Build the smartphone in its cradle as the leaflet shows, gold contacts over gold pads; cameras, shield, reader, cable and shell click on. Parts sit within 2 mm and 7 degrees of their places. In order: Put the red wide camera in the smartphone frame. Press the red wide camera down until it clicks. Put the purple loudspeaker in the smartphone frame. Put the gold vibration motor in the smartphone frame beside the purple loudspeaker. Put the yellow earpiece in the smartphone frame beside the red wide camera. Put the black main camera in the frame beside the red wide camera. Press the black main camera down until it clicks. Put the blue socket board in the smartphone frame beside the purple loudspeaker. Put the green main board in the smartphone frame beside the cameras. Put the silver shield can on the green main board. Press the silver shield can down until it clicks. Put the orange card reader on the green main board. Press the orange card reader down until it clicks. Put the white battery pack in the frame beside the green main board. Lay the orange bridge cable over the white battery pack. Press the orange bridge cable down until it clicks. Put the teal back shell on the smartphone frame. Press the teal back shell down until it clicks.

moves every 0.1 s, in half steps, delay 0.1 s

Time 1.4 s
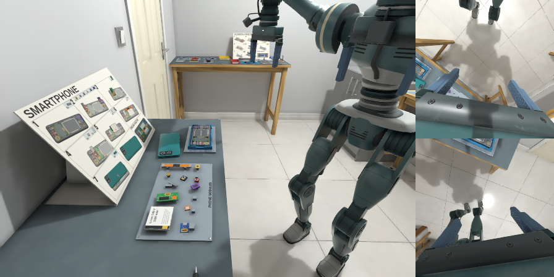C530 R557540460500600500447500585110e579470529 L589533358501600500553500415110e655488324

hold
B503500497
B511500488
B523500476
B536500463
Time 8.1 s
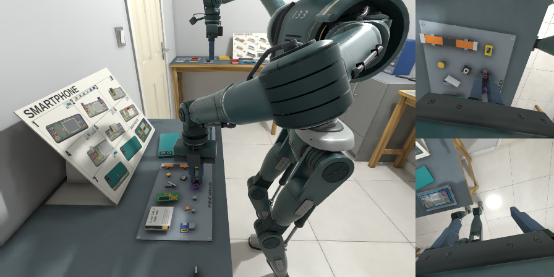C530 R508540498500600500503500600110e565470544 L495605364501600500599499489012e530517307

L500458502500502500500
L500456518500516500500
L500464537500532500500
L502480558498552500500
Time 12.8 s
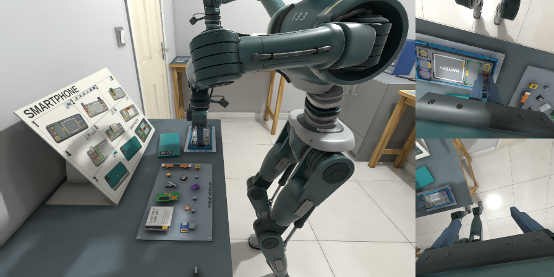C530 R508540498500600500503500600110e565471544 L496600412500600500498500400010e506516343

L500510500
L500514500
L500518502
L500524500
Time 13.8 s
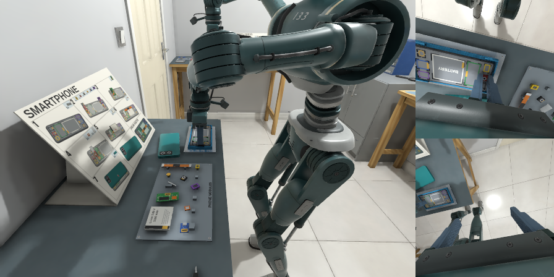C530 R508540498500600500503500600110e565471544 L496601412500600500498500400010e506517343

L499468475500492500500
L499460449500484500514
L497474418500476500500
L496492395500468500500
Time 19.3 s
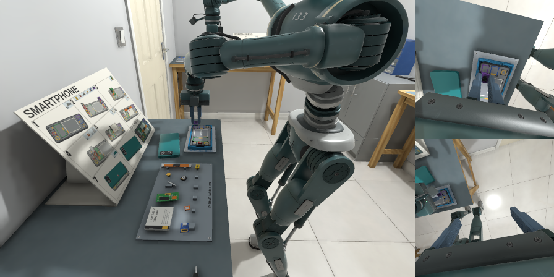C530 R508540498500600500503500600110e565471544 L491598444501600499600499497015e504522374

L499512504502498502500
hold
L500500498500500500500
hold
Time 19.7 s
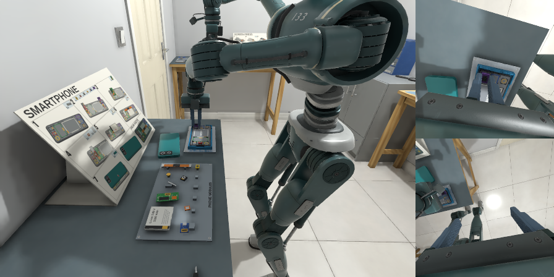C530 R508540498500600500503500600110e565471544 L491600445500600500600500498015e504522375

hold
hold
L498502498502500500500
L497504497
L498508498
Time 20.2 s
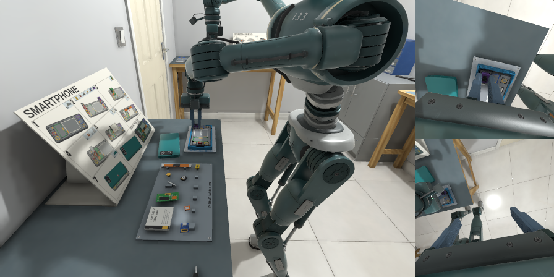C530 R508540498500600500503500600110e565471544 L491600445500600500600500498015e504522374

L500508500
L500506500
hold
hold
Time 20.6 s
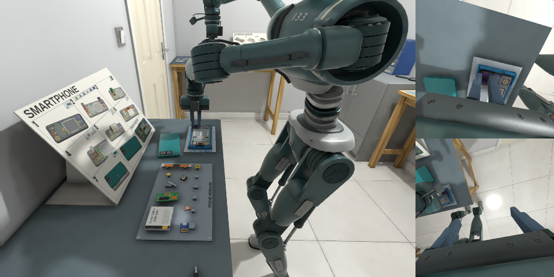C530 R508540498500600500503500600110e565471544 L491601445500600500600500498015e504523374

L500500500502500500510
L500500500502502500504
hold
hold
hold
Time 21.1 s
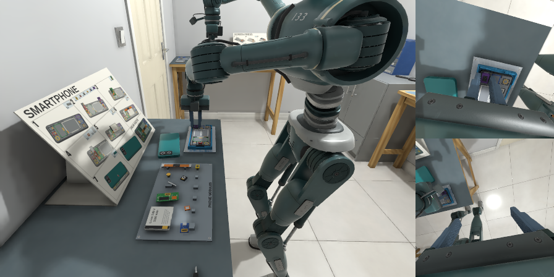C530 R508540498500600500503500600110e565471544 L490601445500600501600500497019e504523374

hold
L500490500
L498480498
L497470485
L493468468
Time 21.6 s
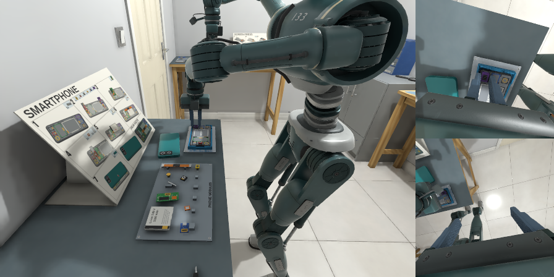C530 R508540498500600500503500600110e565471544 L490599444500600501600500497019e503521372

L484478433
L478492403498498500500
L476500386
L474500384
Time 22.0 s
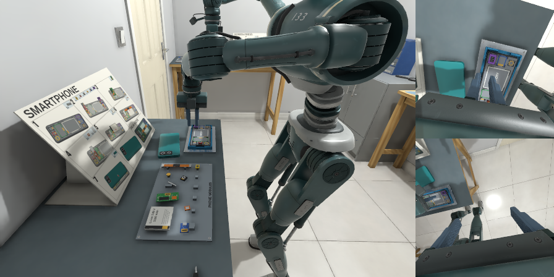C530 R508540498500600499503501600110e565471544 L487595429500600501600500498019e504518356

L474500386
L474502386
L475502388
L474500386
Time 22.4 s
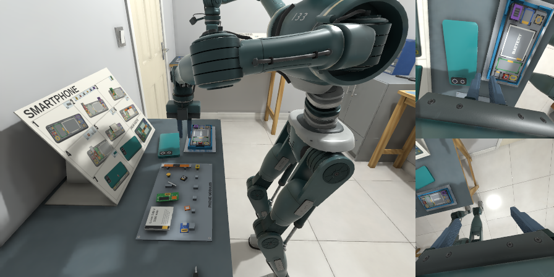C530 R508540498500600499503501600110e565471544 L481595405500600501600500498019e509516336

L476500386e536490428
L476500386498500498500e537486434
L474504392
L477510401
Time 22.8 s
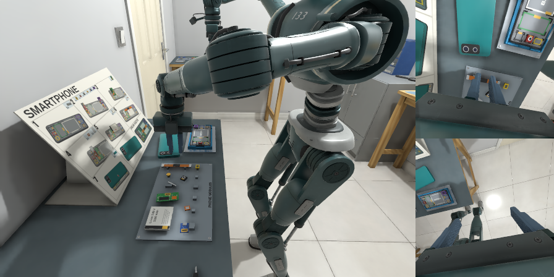C530 R508540498500600500503500600110e565471544 L477595384501600501600499498019e515515325

L486524433
L494538470
L497530493
L498512500
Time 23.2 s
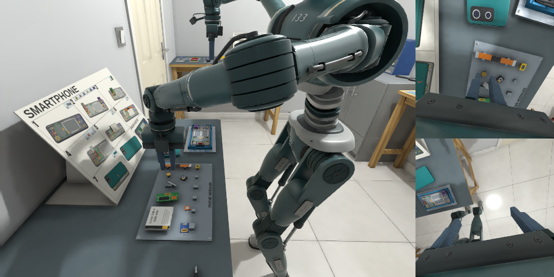C530 R508540498500600500503500600110e565471544 L473601370501600501600499498019e519517318

hold
hold
hold
hold
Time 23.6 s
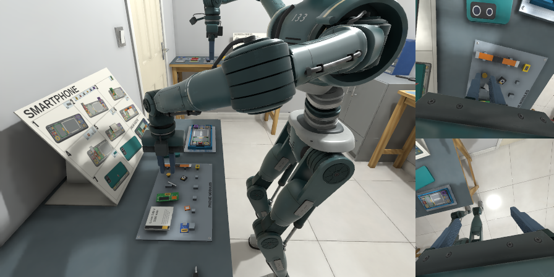C530 R508540498500600500503500600110e565471544 L473601370501600500600499498019e519517318

hold
L500506500500500502500
L500512502
L500516502502502502500
L498514500
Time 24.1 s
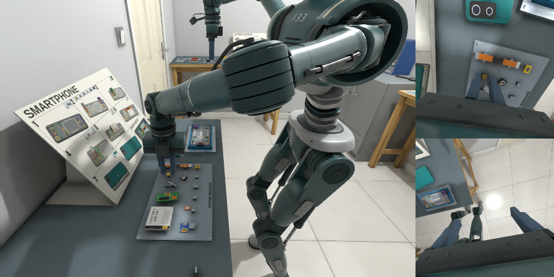C530 R508540498500600500503500600110e565471544 L473603370500600501600500498019e519518318

L500508498500500500500
hold
hold
L500500500500500500490
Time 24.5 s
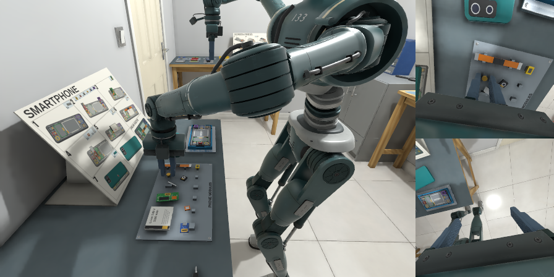C530 R508540498500600500503500600110e565471544 L473604370500600501600500498019e519519318

hold
hold
hold
hold
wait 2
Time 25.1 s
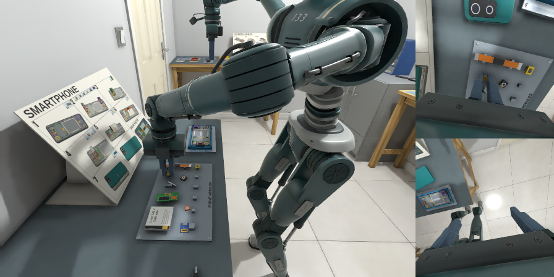C530 R508540498500600500503500600110e565471544 L473604370500600501600500498011e519519318

L500500500500500500497
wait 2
L500490500
L500480500
L500466502
L504458509
L514464540
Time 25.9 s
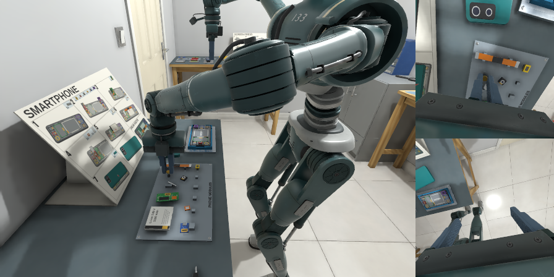C530 R508540498500600500503500600110e565471544 L473599370500600501600500498011e520516317

L529476574
L536490596
L538498600e463498555
L539502603e462496563
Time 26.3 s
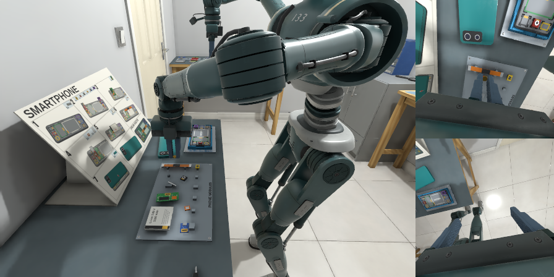C530 R508540498500600500503500600110e565471544 L479595385500600500600500498011e514515325

L541500603e465502566
L541500601e465508574
L539500603500500498500e468508579
L539500603e472510582
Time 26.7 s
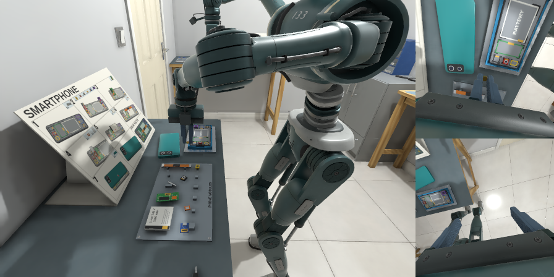C530 R508540498500600500503500600110e565472544 L488595407500600500600500498011e507516341

L537496602500500500500e478508583
L540500601
L539500603500500500500
L540504599
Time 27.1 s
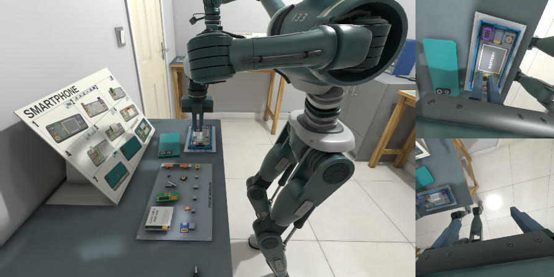C530 R508540498500600500503500600110e565471544 L496595428500600500600500498011e503518359

L535506592
L523520562
L512534529
L504528509
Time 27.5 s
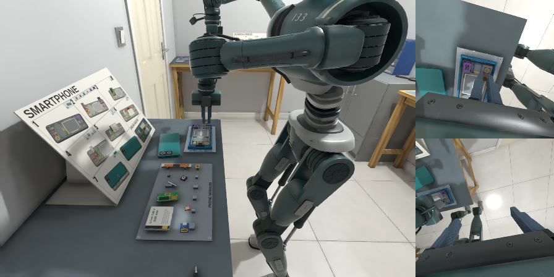C530 R508540498500600500503500600110e565471544 L502598444501600499600499498011e504522373

L500510502
hold
hold
hold
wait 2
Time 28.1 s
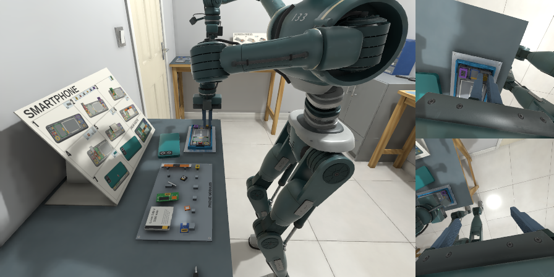C530 R508540498500600500503500600110e565471544 L502600444501600500600499498011e504523373

L500502500500500498500
L500504500
L500508500
L500508500
hold
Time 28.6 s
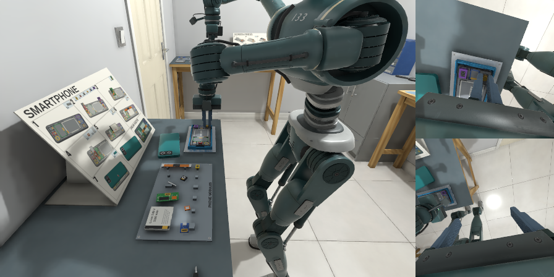C530 R508540498500600500503500600110e565471544 L502601444501600500600499498011e504524373

L500502500
hold
hold
L500502500500500498505
hold
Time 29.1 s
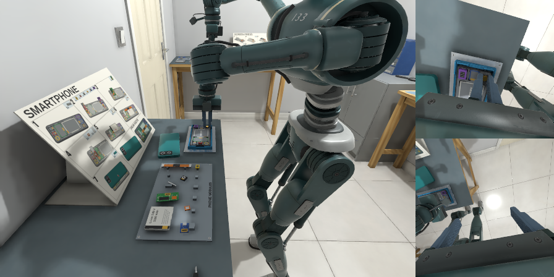C530 R508540498500600500503500600110e565471544 L502601444501600500600499498011e504524373

hold
hold
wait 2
L498490500
L498480498
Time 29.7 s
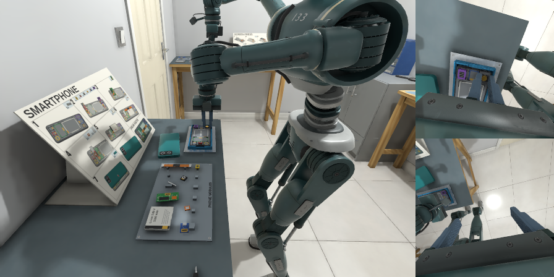C530 R508540498500600500503500600110e565471544 L503601444502600500600498498016e504524373

L498470483
L496468462502500502500
L491478428
L489492399
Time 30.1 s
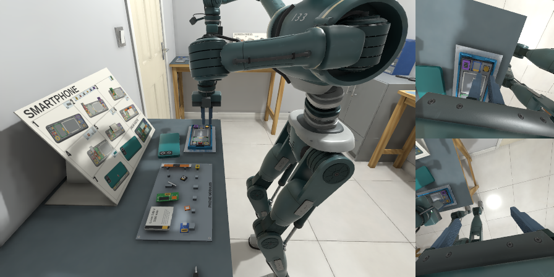C530 R508540498500600499503501600110e565471544 L502595437501600501600499498016e503519364

L486500384
L487500382
L487500382498500502500
L489500383e536482399
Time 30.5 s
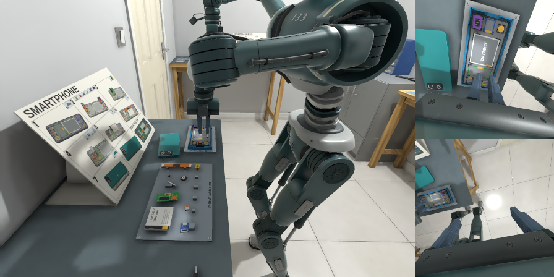C530 R508540498500600499503501600110e565471544 L499595412501600501600499498016e507517341

Re498496500 L488500385e544480403
L487502382e549482406
L487506389
L489506399
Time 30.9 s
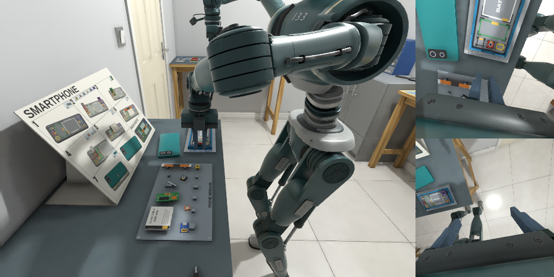C530 R508540498500600499503501600110e565471544 L496595389500600501600500498016e517514321

L493524431500500502500
L497538467
L500530492
hold
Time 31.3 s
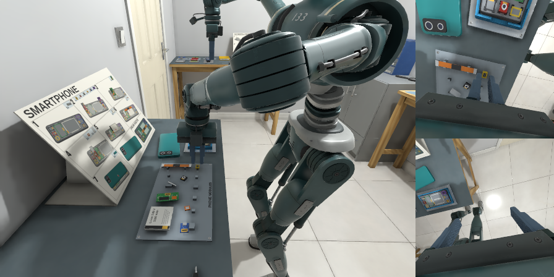C530 R508540498500600500503500600110e565471544 L495601379500600501600500498016e522515315

hold
L500500500
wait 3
L498506502500500498500
L498512502498500498500
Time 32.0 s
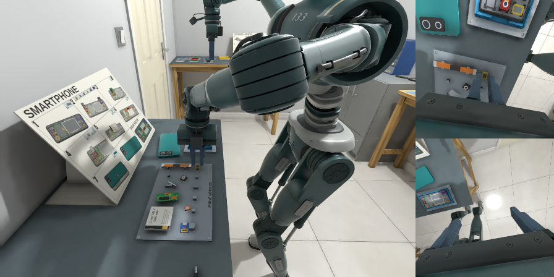C530 R508540498500600500503500600110e565471544 L495602379500600501600500498016e521516315

L500516500
L502514500
L500508500
hold
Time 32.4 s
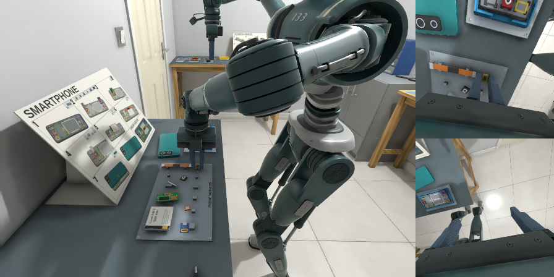C530 R508540498500600500503500600110e565471544 L495604379501600500600499498016e521518316

hold
L500500500500500500493
hold
hold
hold
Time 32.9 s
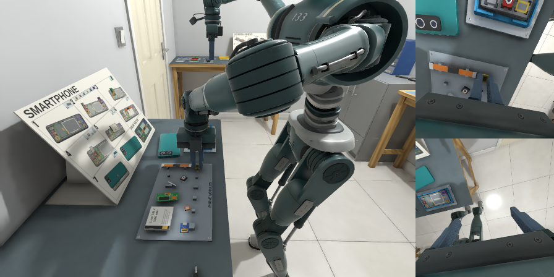C530 R508540498500600500503500600110e565471544 L495604379501600500600499498011e521518316

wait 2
L500490500
L500478500
L502464502
L503460507500496500500
L502466519500476500500
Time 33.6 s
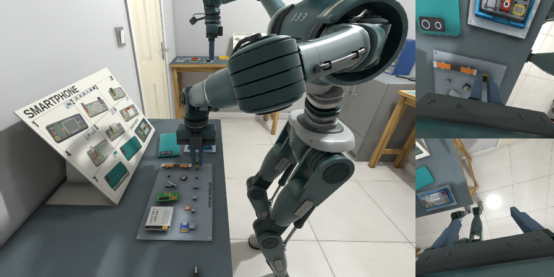C530 R508540498500600500503500600110e565471544 L495599380501600500600499498011e521515315

L506480530500456500500e486492515
L509492543500438500500e478500528
L510498549500430500500e475502531
L511500554500426500500
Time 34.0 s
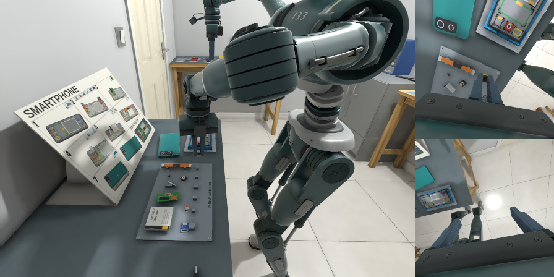C530 R508540498500600500503500600110e565471544 L496595386500600500595500531011e517515320

L509498553500424500500
L511500554500424500500
L511500554500424500500
L511502554500424500500
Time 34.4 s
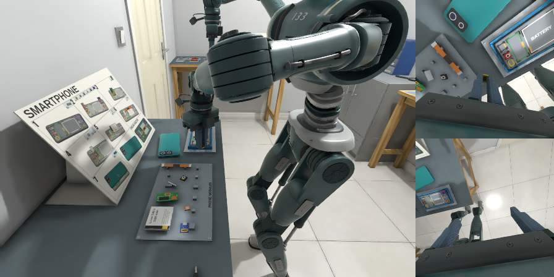C530 R508540498500600500503500600110e565471544 L499595397500600499566500575011e512518329

L509500553500424500500
L510502549502426500500e483514541
L509506545500430500500e483508539
L505520532500452500500e489514530
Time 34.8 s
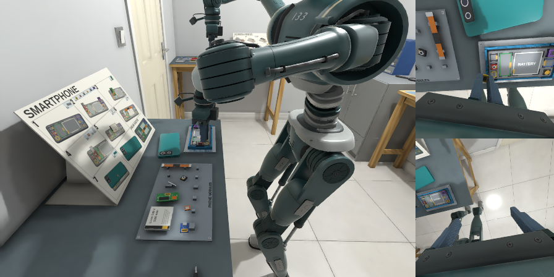C530 R508540498500600500503500600110e565471544 L501595408500600500518500598011e508520338

L504530517500478500500
L503524507
hold
L500500500500500500500
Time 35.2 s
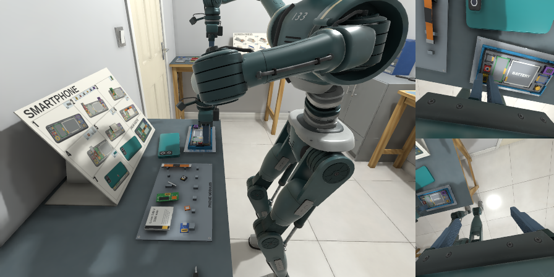C530 R508540498500600500503500600110e565471544 L502600411501600499502501600011e508523340

L500500500
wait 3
L500502500500498498500
L500504500
L500508500500498498500
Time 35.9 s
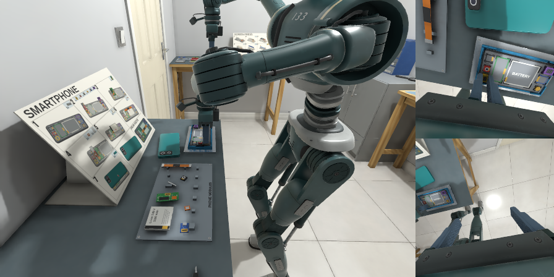C530 R508540498500600500503500600110e565471544 L502600412501600499502501600011e508523340

L500508500
L500506500
hold
hold
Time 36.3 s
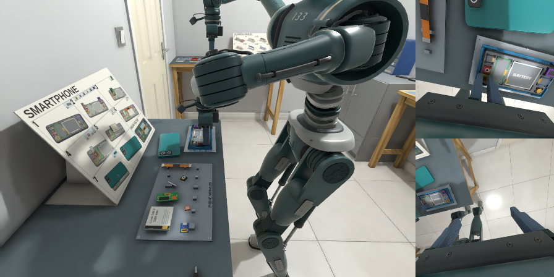C530 R508540498500600500503500600110e565471544 L502601412502600499501501600011e508524341

L500502500500500500505
hold
hold
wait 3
L500490500
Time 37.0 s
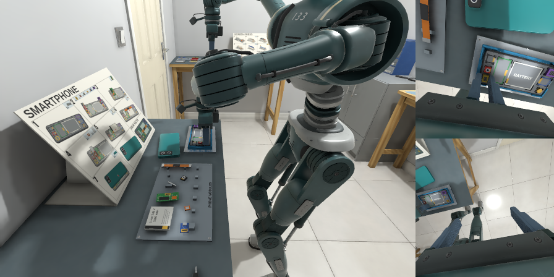C530 R508540498500600500503500600110e565471544 L502601412502600499501501600016e508524341

L498480498
L494468489500504500500
L491468474500508500508
L478478440500518500500
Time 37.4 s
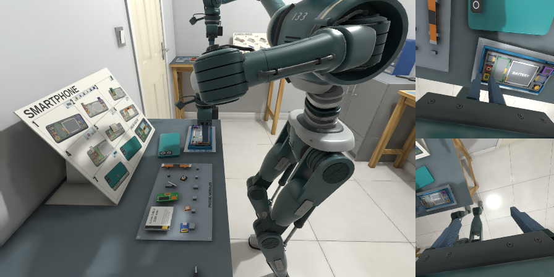C530 R508540498500600500503500600110e565471544 L501596409502600499504500600021e509521338

L466492411500526500500
L461500395500532500500
L462500393500532502500
L462500393500532502500
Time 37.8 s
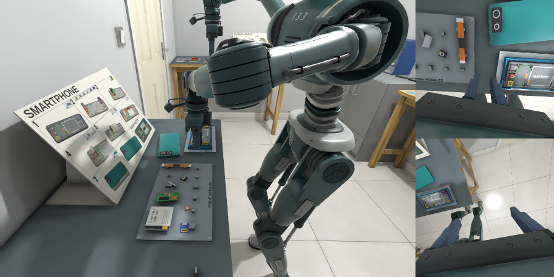C530 R508540498500600500503500600110e565471544 L493595389501600500524500597024e517518322

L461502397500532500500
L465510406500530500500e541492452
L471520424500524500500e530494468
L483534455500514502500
